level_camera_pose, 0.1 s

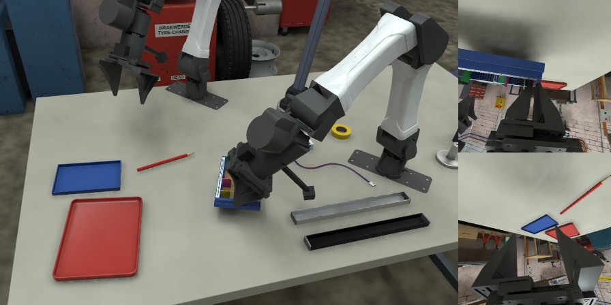R -218 542 889, -22 84 -49, 93 3 -37, 75. L 53 605 598, -67 74 5, -9 -1 -100, 7. Camera 664, 3 62 78, 100 -5 0
R445636472478584451593503463075 L513651400433574505491499400007

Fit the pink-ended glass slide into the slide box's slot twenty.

L510652404434574515476499403000
